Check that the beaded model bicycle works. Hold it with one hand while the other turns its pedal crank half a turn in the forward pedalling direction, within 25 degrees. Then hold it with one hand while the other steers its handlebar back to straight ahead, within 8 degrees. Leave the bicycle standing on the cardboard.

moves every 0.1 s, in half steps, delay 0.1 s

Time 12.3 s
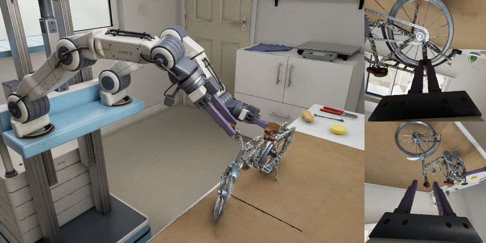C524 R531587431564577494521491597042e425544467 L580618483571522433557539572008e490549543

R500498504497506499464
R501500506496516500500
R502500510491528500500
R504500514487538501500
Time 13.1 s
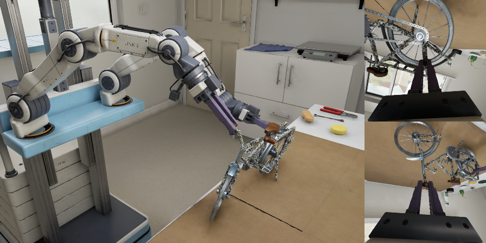C524 R532588433560575473544498590016e424539475 L580618483571522433557539572008e490549543

R508500514487542499500
R509500511488536499500
R505498507492526497500
R503498503
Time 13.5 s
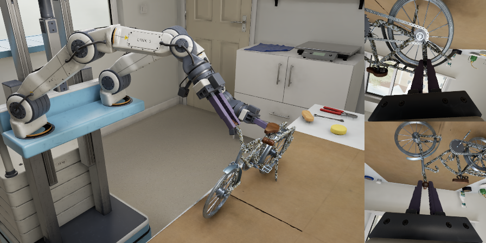C524 R533588436550572452565505576015e430543482 L580618483570522433557539572008e490549543

hold
hold
hold
hold
R502498499500500500540 L500502500500500500536
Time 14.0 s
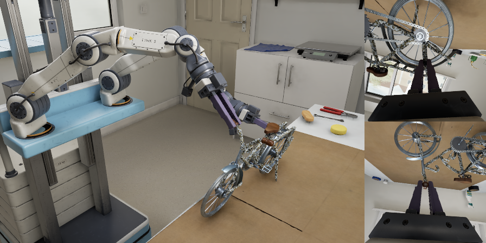C524 R533588436549571450568505573015e430544483 L580618483570522432557539572008e490549543

R502498499500500500540
R500498500500500500540
R500502500500500500516
hold
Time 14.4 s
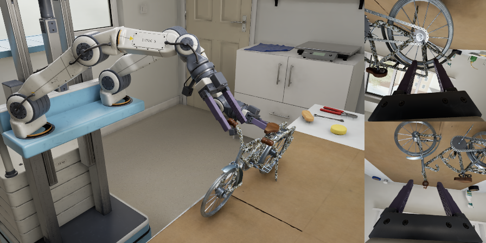C524 R534588436549571449568505573070e431544483 L580619483570522432557539572044e490549543

hold
R499498503 L498498501
R491488510 L488494512
R479472522 L472490530
R461444541 L446480556
